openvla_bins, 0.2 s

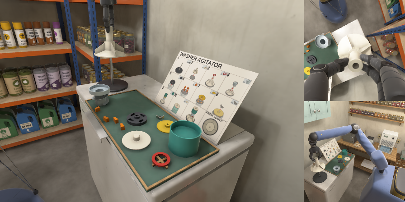R -240 -403 992, -4 89 46, -7 -46 88, 28, tips 0 -25 175, 15 24 177, -15 27 178. Base. Camera 453, 4 -89 -46

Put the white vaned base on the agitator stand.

128 137 133 128 128 128 22 128 128 128 128 128 128 128 128 128 128 128 128
